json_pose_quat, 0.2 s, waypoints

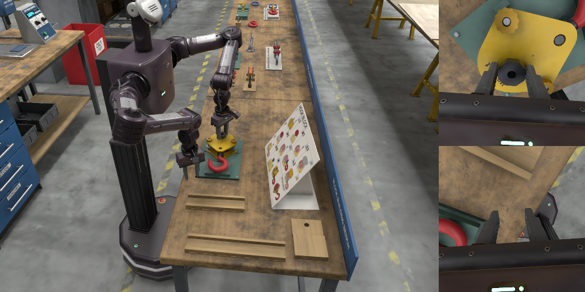R 322 -229 940, 0 0 -100, -77 -64 0, 38. L 371 78 951, 0 1 -100, -45 -89 -1, 41. Base. Camera 749 -1259 1920, -23 77 -60, 96 28 -1
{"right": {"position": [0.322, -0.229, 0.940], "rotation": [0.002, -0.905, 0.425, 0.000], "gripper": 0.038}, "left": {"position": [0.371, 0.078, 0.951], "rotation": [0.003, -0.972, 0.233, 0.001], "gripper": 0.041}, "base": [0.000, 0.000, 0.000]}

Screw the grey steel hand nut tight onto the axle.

{"right": {"rotation": [0.000, -0.907, 0.420, 0.002]}, "left": {"position": [0.370, 0.078, 0.949], "rotation": [-0.001, -0.938, 0.346, -0.001], "gripper": 0.033}}
